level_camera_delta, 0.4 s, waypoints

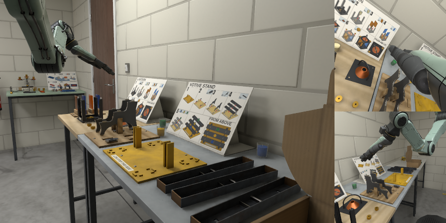R -414 55 1285, 0 100 1, 93 0 38, 34, tips 70 124 89, 35 172 117, 6 183 122, -23 173 117. Base. Camera 329, 0 18 98, 100 -1 0

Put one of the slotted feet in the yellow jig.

R514520496511513514501t500500499i500501499m500500500r500499501
